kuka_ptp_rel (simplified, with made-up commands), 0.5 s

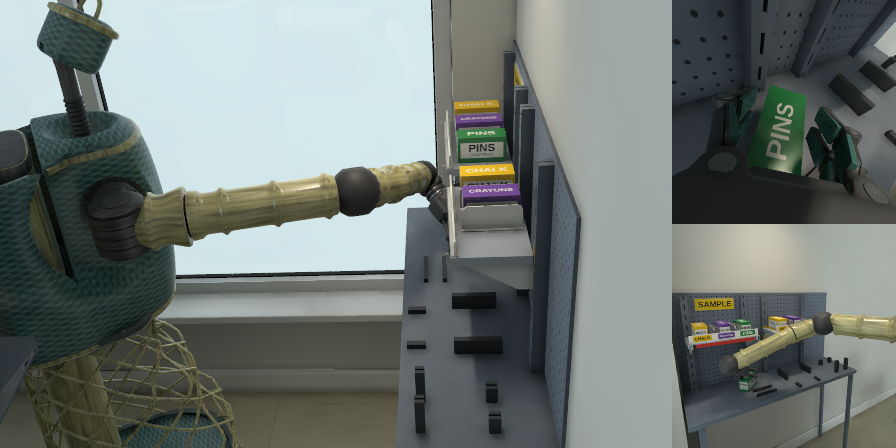R joints 91 18 65 67 54 103 126, 957 -240 836, 20 -81 -54, -97 -25 1, 76. Torso joints 591. Base. Camera -29 -1779 1898, 32 82 -48, 91 -40 -9

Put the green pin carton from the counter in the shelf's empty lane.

PTP_REL {A1 -0.10, A2 -0.16, A3 0.08, A4 -0.50, A5 0.21, A6 0.22, A7 0.05}
GRIP(52.8)
